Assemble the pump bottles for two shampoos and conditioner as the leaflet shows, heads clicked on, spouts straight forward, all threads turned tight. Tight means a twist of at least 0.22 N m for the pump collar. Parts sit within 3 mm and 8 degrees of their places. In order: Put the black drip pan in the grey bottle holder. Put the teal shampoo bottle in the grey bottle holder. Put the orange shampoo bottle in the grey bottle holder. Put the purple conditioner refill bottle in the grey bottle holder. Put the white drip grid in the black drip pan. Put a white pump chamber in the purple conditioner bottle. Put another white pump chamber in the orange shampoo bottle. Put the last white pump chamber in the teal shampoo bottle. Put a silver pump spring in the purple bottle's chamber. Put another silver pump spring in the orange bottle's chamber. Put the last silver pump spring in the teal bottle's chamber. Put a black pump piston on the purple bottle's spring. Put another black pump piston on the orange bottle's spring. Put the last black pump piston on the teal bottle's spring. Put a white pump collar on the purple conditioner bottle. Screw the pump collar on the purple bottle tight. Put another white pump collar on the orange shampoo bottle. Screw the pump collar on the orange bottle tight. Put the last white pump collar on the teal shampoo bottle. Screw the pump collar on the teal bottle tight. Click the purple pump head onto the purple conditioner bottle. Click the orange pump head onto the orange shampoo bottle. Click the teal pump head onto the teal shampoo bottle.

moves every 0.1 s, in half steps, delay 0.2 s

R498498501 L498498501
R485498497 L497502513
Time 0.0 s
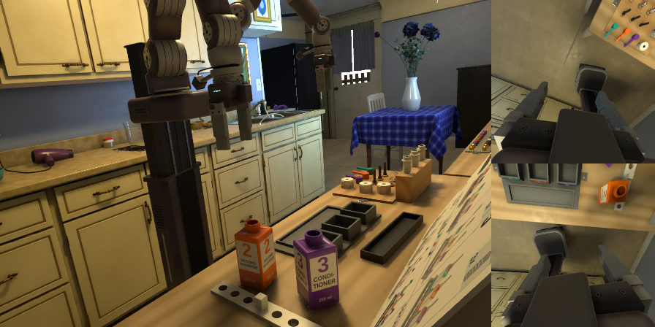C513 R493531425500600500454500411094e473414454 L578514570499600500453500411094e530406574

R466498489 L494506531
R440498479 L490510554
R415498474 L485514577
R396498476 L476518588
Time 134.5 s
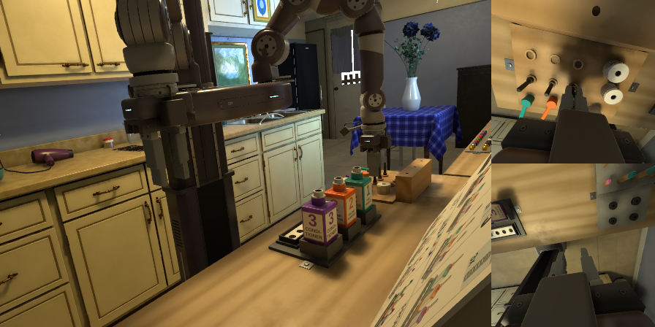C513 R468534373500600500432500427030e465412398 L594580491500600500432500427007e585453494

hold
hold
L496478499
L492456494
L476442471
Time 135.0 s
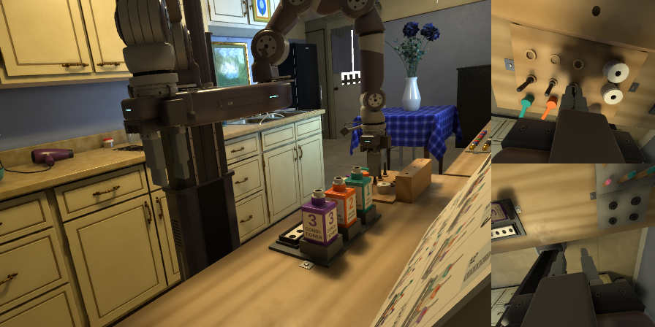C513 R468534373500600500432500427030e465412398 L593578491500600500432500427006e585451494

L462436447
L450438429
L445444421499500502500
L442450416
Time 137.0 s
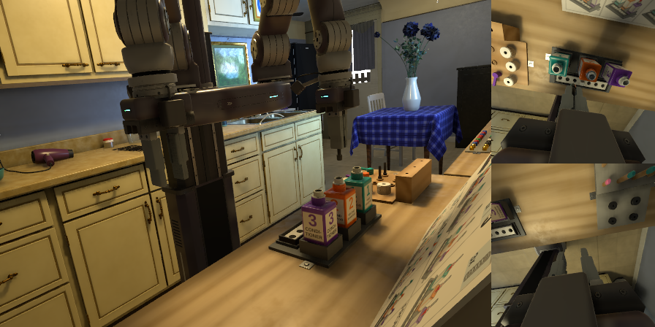C513 R468534372500600500432500427030e465412398 L547540424501600501432501427006e538420455

L439494416
L441514420
L453530441
L476538468
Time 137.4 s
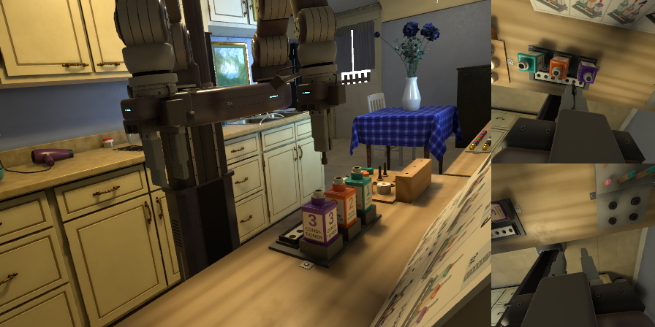C513 R468534372500600500432500427030e465412398 L533540403501600501432501427006e530427448

L492534490
hold
L499502504
L499498504499500502500
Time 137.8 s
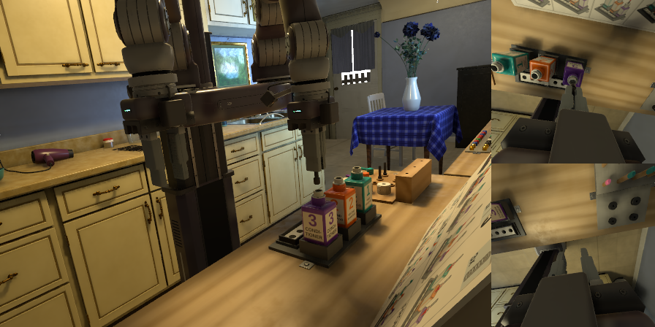C513 R468534372500600500432500427030e465412398 L531545400501600500432501427006e528433444

hold
hold
L501502503
L501506503
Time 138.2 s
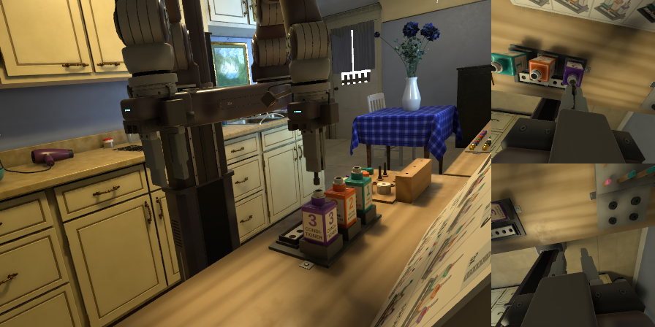C513 R468534372500600500432500427030e465412398 L531545400500600500432500427006e528433444

L501508503
L501508503
L502508501
L501508503
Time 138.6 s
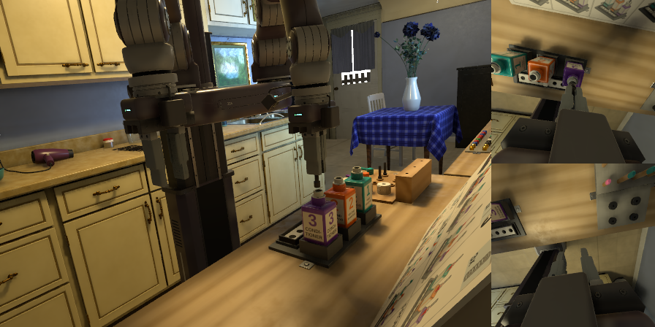C513 R468534373500600500432500427030e465412398 L531547400500600500432500427006e528434443

L501508503
L501508503
L501508503
L499510504
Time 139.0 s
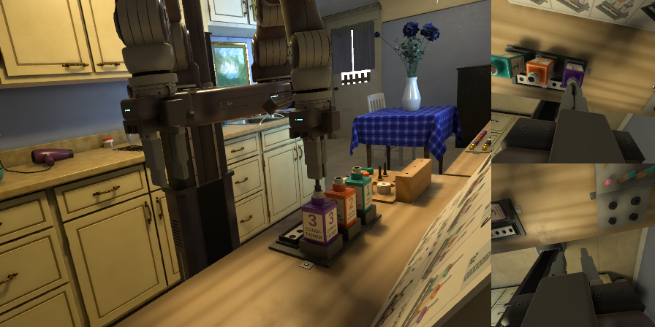C513 R468534373500600500432500427030e465412398 L531549400500600500432500427006e529436443

L499510504
L501508503
L501504503
L501502503
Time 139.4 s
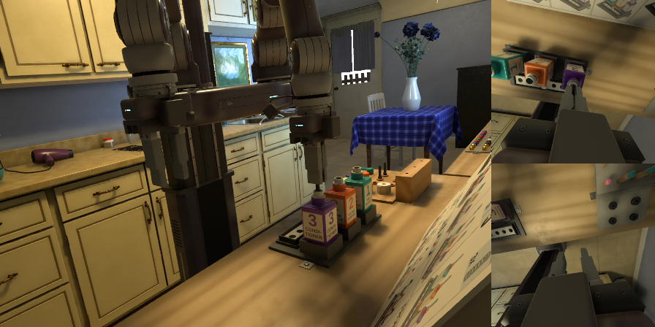C513 R468534373500600500432500427030e465412398 L531552400500600500432500427006e529437442

hold
hold
L499500502500500500514
hold
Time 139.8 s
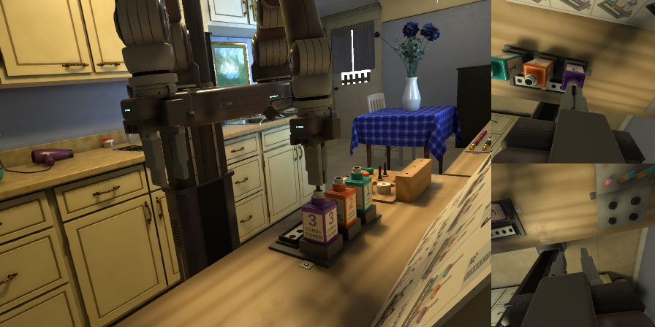C513 R468534373500600500432500427030e465412398 L531552400500600500432500427006e529437442

L501498503
hold
L499486504
L499466504
L508444513
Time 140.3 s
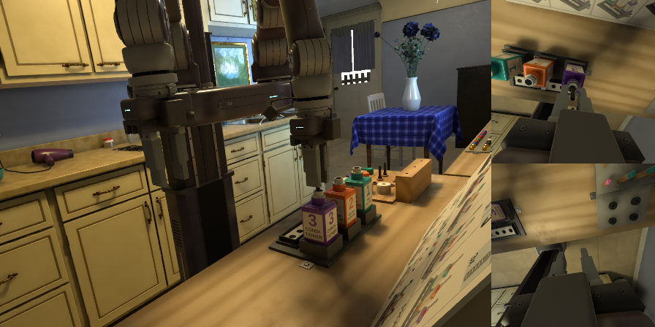C513 R468534372500600500432500427030e465412398 L531552400500600500432500427020e529437442

L520428531
L536434554
L554458576
L562482589
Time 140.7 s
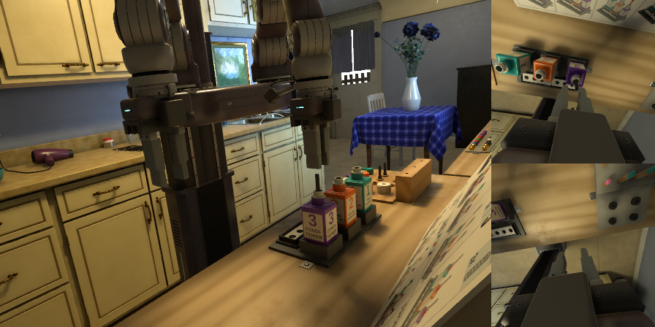C513 R468534372500600500432500427030e465412398 L534539404500600499432500427020e531425450

L564498593
L564510593
L566520594
L564524593
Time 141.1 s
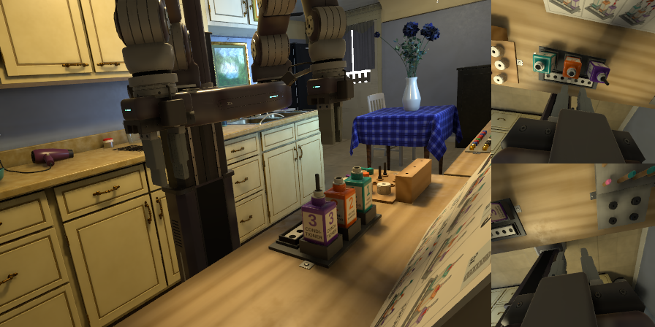C513 R468534373500600500432500427030e465412398 L547536423499600499432499427020e540418458

L564528593
L564530593
L563532592
L563534592
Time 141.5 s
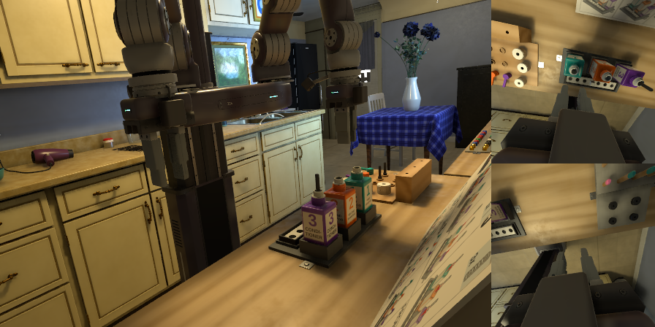C513 R468534373500600500432500427030e465412398 L561542442499600499432499427020e552418464

L564534591
L563536592
Re499500502 L563538592e582530543
L561538591
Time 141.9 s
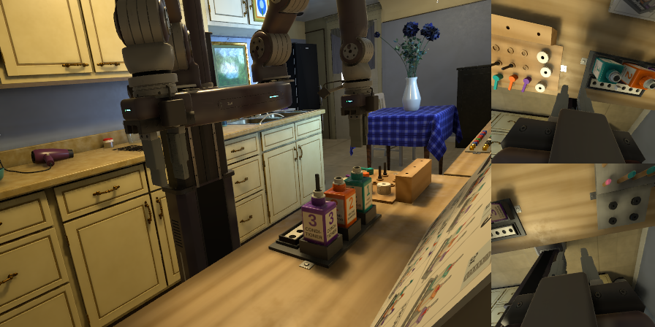C513 R468534373500600500432500427030e465412398 L576550463499600500432499427020e567423471

L560540593
L558542592498500499500
L562540587
L562540582501500498500
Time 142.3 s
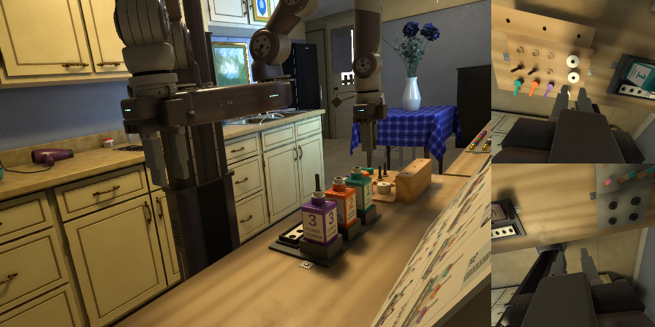C513 R468534373500600500432500427030e464412398 L588559481499600499432499427020e584431484

L559544580
L548544565
Re499500502 L531538539e527540531
L517526517e514528512
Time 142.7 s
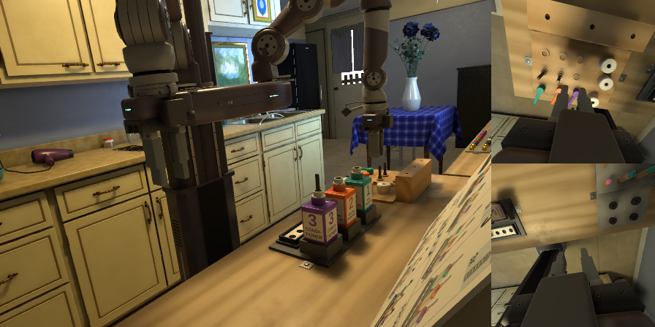C513 R468534373500600500432500427030e464412398 L599569497499600499432499427020e594441499

L508512506e503514502
Le499506497
hold
hold
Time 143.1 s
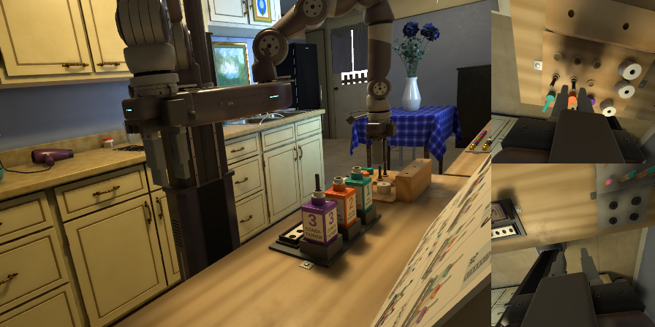C513 R468534373500600500432500427030e464412399 L601573500499600500432499427020e596445501

hold
L498512499
L497528498501500498500
L497534501
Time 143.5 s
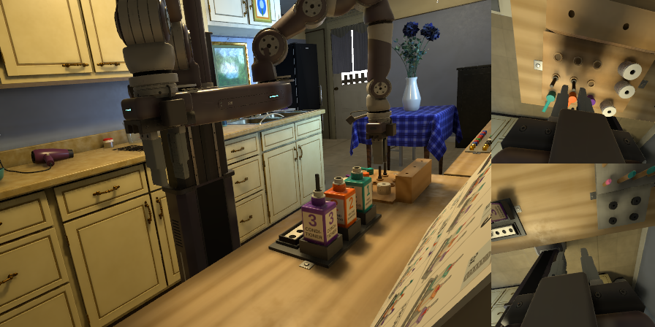C513 R468534373500600500432500427030e464412399 L601574499500600500432500427020e596446500

L497530501
L497516501
L499504502
hold
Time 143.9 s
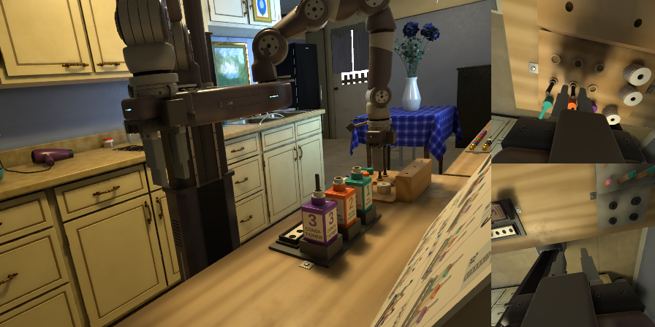C513 R468534373500600500432500427030e464412399 L601580499500600500432500427020e598452499

L497498501500500500486
hold
L499498502
hold
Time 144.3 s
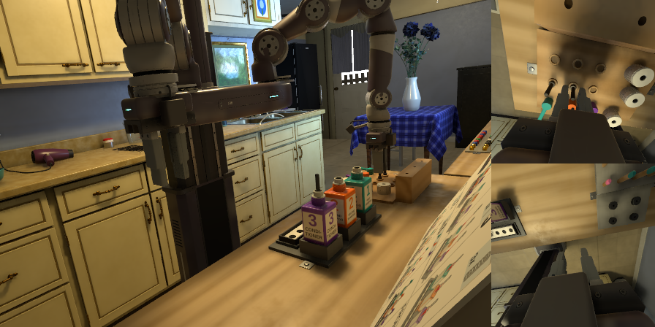C513 R468534373500600500432500427030e464412399 L601580499500600500432500427007e598452499

hold
hold
L497480498
L491460492
L476448468
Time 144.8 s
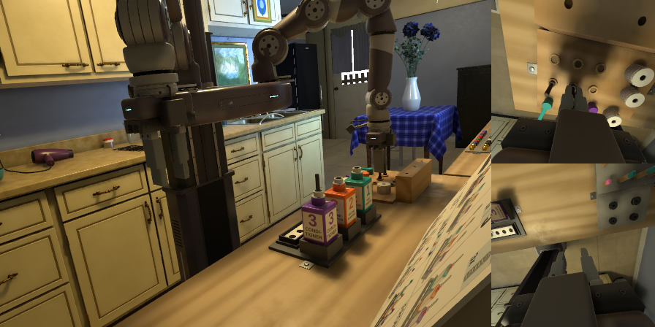C513 R468534373500600500432500427030e464412399 L601580499500600501432500427007e598451499

L459446443
L449448426
L444450420
L442454418
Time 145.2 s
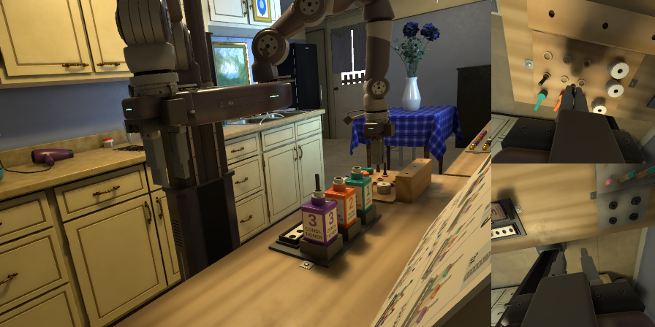C513 R468534373500600500432500427030e464412399 L594568489501600501432501427007e590440489

Re499500502 L442456418e441458430
L443456417
L447460419
L460470435
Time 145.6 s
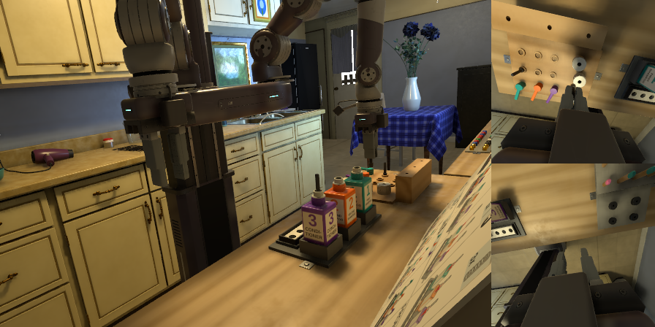C513 R468534373500600500432500427030e464412399 L581558471501600501432502427007e577431473

L476478457
L484480467499500502500
L483482469
Re501496491 L483484469499500502500e485492494
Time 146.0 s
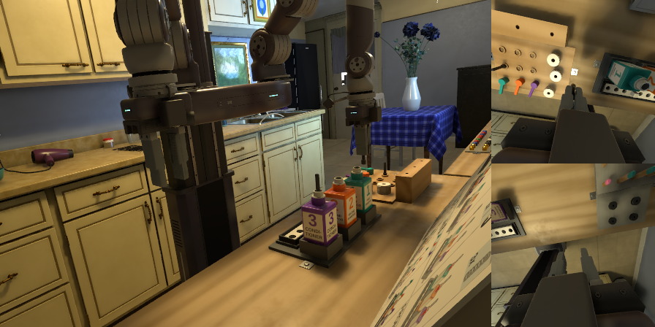C513 R468534372500600500432500427030e464413399 L574554461500600501432501427007e569426466

Re500496493 L476482464500500500500e467486484
L462472442e446482480
L450464424e431480476
L441464417e430480478
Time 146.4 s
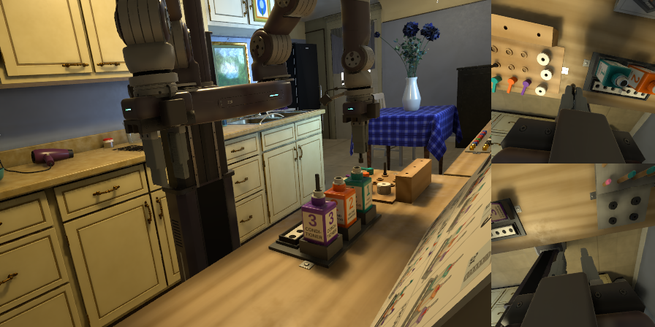C513 R468534373500600500432500427030e464412398 L570550454500600500432500427007e561423462

L437466415e436488477
L439470416e443494477
L440476415
L442488416
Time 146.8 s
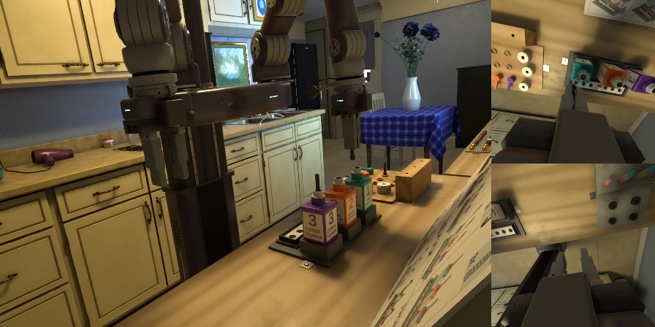C513 R468534373500600500432500427030e464412399 L558543435501600501432502427007e546420457

L450502429
L468518456
L482528480
L493520495
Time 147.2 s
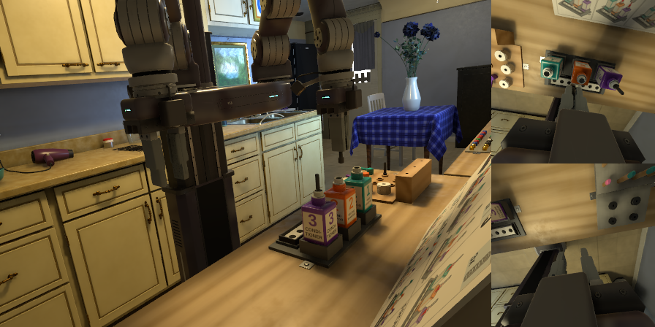C513 R468534372500600500432500427030e465412399 L547542419501600501432502427007e538424451

hold
hold
hold
hold
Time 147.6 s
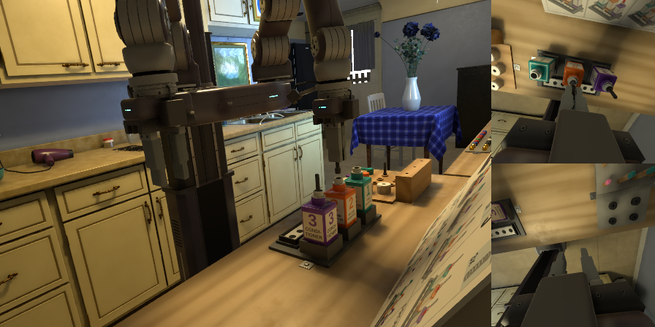C513 R468534373500600500432500427030e465412399 L546546417501600501432501427007e538426450

L501498503
L502498504
hold
hold
hold
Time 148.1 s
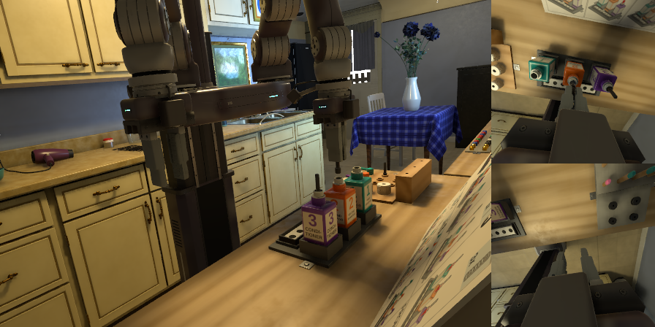C513 R468534373500600500432500427030e465412399 L546546417501600500432501427007e538426450

L501500503
L501504503
L499508504
L499510504499500502500
L501510503
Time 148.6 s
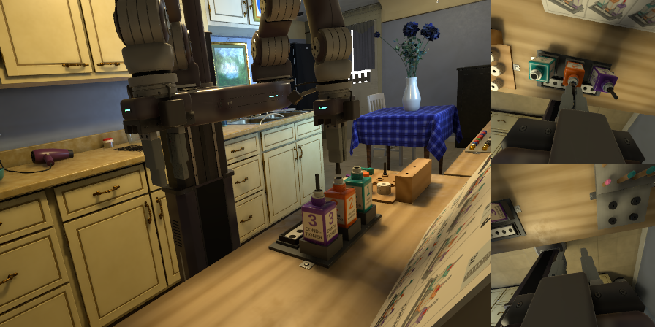C513 R468534373500600500432500427030e465412399 L546547417501600501432501427007e538427449

L501510503
L501510503
L501510503
L501510503
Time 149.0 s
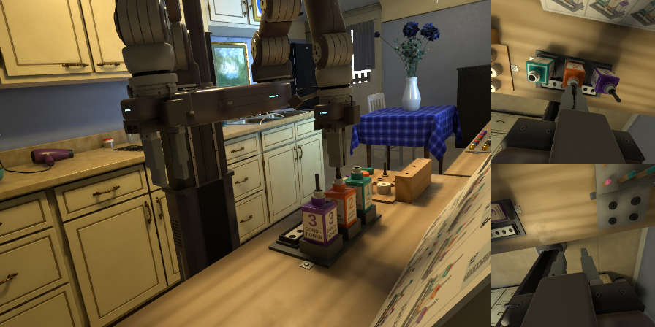C513 R468534373500600500432500427030e465412399 L546549417500600500432500427007e539429448

L499510502
L499508502
L501504503
hold
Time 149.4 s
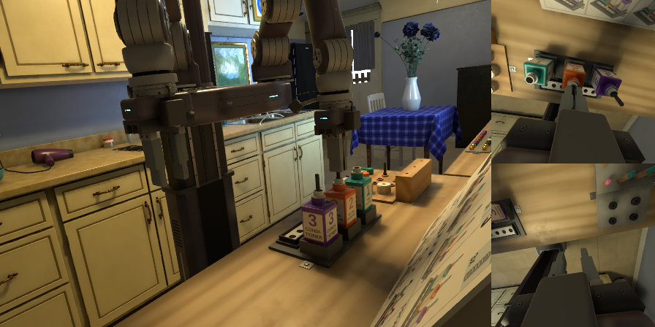C513 R468534373500600500432500427030e464412399 L546552417500600500432500427007e539431447

hold
L501500503500500500513
hold
hold
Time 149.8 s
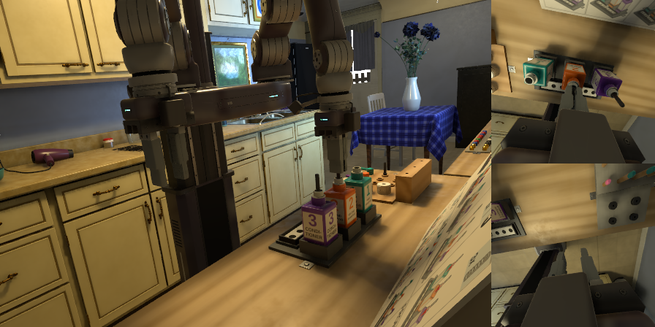C513 R468534373500600500432500427030e465412399 L546552417500600500432500427019e539431447

hold
hold
L498482503
L499462504
L511444520
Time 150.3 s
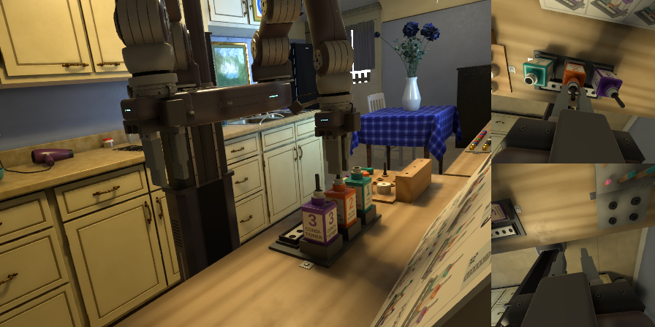C513 R468534372500600500432500427030e464412399 L546551417500600500432500427020e539430447

L526436543
L543452564
L557478583
L564502591
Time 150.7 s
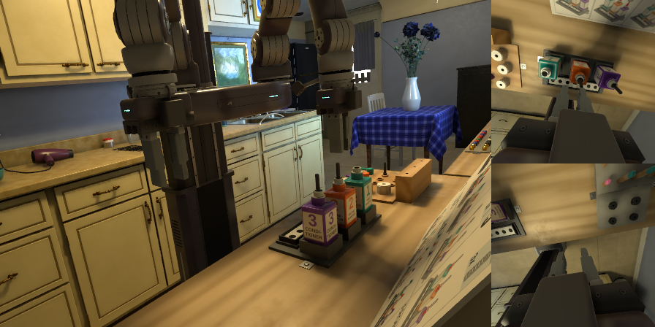C513 R468534373500600500432500427030e465412399 L551539425500600500432500427020e542419456

L564516593
L564524591
L562528589501500498503
L560532593
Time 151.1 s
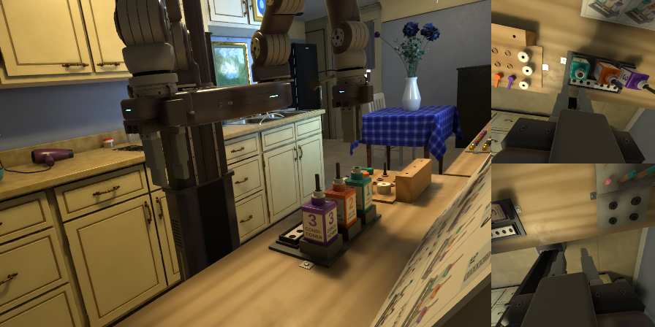C513 R468534372500600500432500427030e464412399 L566543446499600499432499427020e553418464

L561532594
L563530592
L563530592502500497500
L561534594
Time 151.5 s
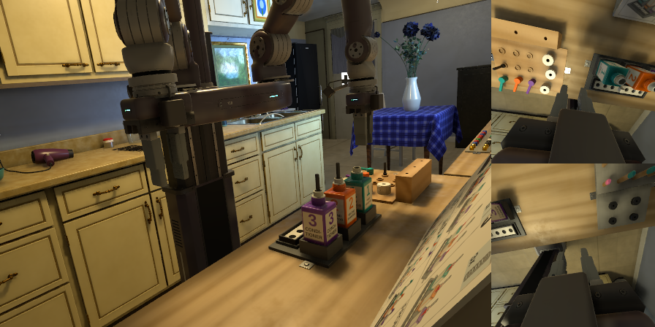C513 R468534373500600500432500427030e464412399 L579549464499600500432499427023e568422472

L560534593
L563530588
L566528587
L568530588
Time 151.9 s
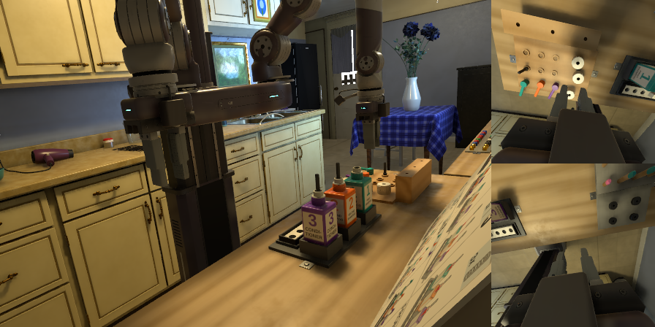C513 R468534373500600500432500427030e464412399 L591557484500600500432500427023e583429485

L566532587
L565536582
L561540577
L548538558
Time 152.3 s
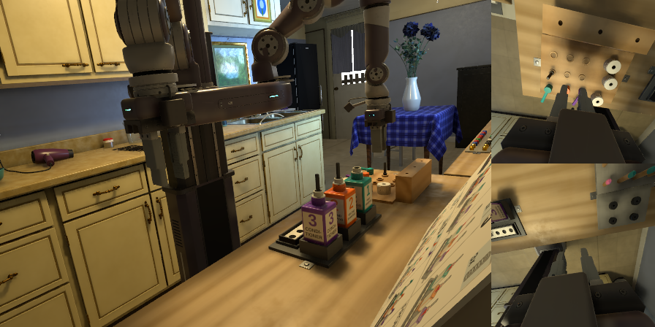C513 R468534373500600500432500427030e464412399 L602564499500600500432500427023e594437501

L530536533500500500500
L519522515
L508508506
hold
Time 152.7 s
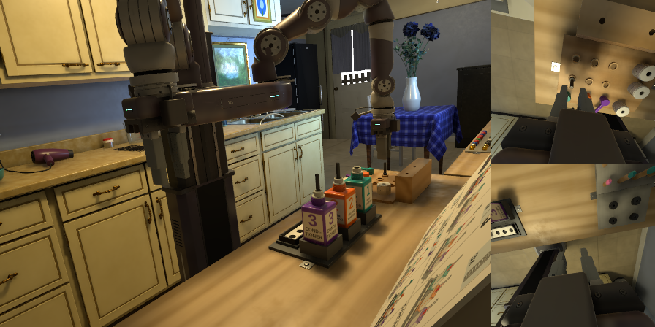C513 R468534373500600500432500427030e464412399 L609572508500600500432500427023e599445508

hold
hold
hold
L497512501
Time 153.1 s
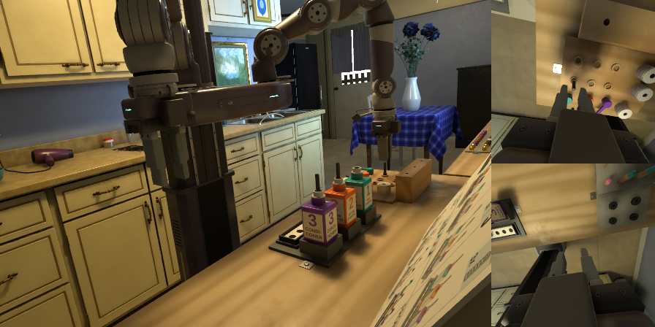C513 R468534373500600500432500427030e464412399 L609572508500600500432500427023e599445508

L497526501
L497532501
L498530499
L497518501
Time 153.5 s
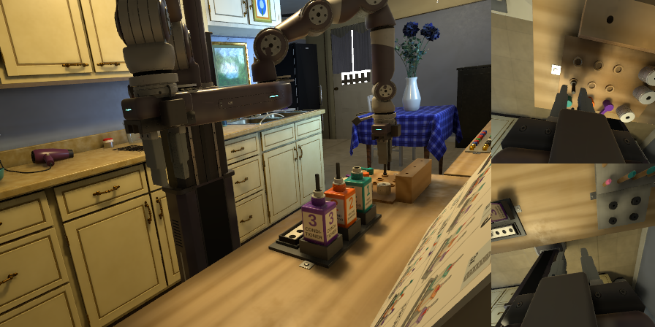C513 R468534373500600500432500427030e465412399 L609577508500600500432500427023e600450508

hold
hold
L500498500500500500484
L500498500
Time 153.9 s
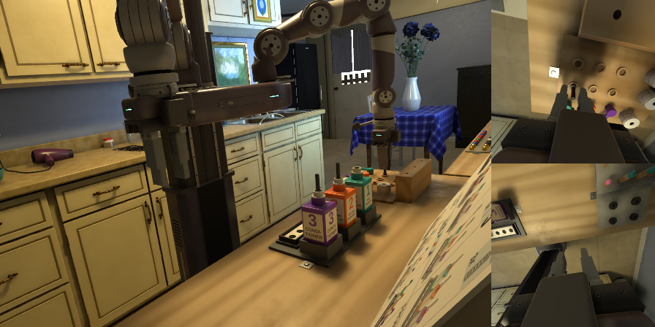C513 R468534373500600500432500427030e464412399 L609580508500600500432500427022e601452508

hold
hold
L499498502499500497497
hold
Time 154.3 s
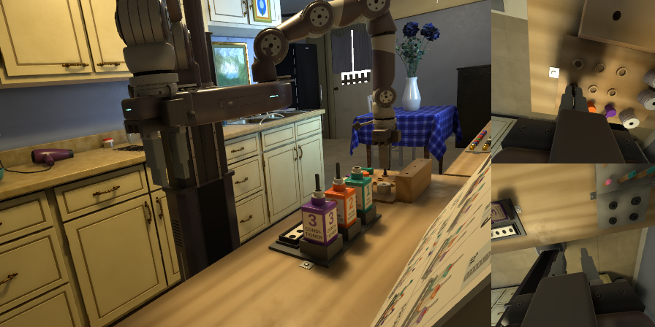C513 R468534373500600500432500427030e464412399 L609580507500600500432500427007e601452508

L499498502500500500500
hold
hold
hold
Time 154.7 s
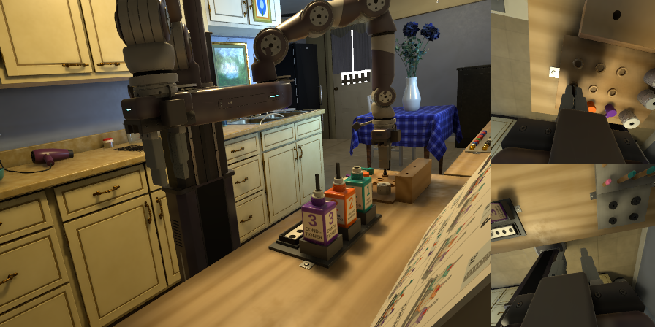C513 R468534373500600500432500427030e464412399 L609580508500600500432500427006e601452508

hold
L498498499
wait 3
L497480498
L491460492
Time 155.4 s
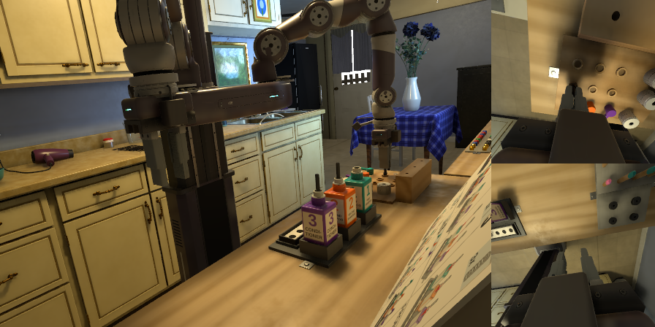C513 R468534373500600500432500427030e464412399 L609580507500600500432500427006e601452508

L476446468
L459444443
L449448426
L444454420
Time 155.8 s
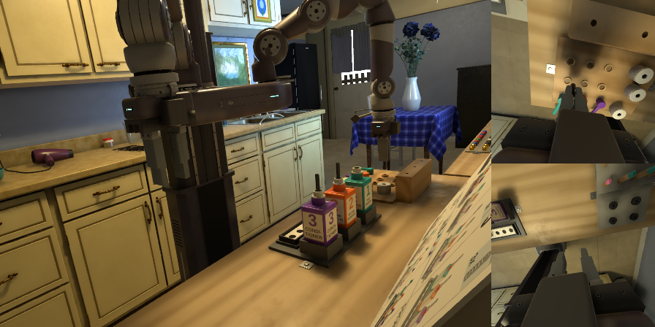C513 R468534373500600500432500427030e465412399 L605569501500600500432500427006e596442502

L439456419
L439458419
L442460418
L443460417
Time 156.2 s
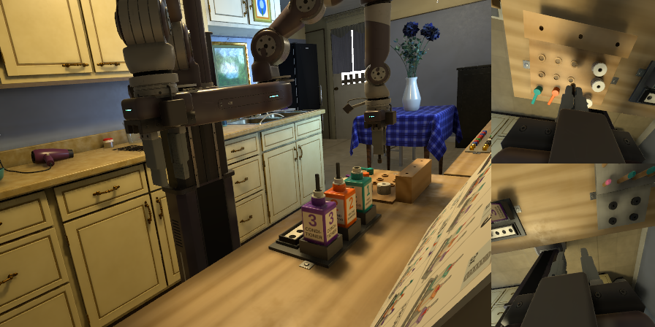C513 R468534373500600500432500427030e465412399 L593560483501600500432501427006e586432486

L444460415
L447460412
L447460412
L447460412500500500500
